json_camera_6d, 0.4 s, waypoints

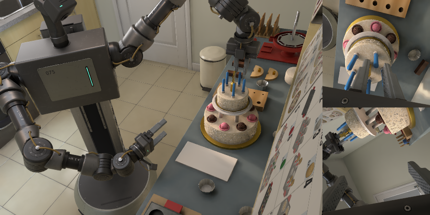R 8 83 1109, 71 -62 32, 1 47 88, 110. L 305 -143 1071, 10 74 66, 88 24 -41, 23. Base. Camera 1758, -10 -74 -66
{"right": {"position": [0.008, 0.083, 1.109], "rotation": [0.700, 0.626, -0.344, 0.015, 0.469, 0.883], "gripper": 0.110}, "left": {"position": [0.305, -0.143, 1.071], "rotation": [0.461, -0.624, 0.631, 0.881, 0.240, -0.407], "gripper": 0.023}, "base": [0.000, 0.000, 0.000]}

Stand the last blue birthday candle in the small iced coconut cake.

{"right": {"position": [0.007, 0.083, 1.109], "rotation": [0.700, 0.625, -0.344, 0.016, 0.468, 0.883], "gripper": 0.110}, "left": {"position": [0.319, -0.234, 1.067], "rotation": [0.463, -0.627, 0.627, 0.880, 0.237, -0.412], "gripper": 0.065}, "base": [0.000, 0.000, 0.000]}
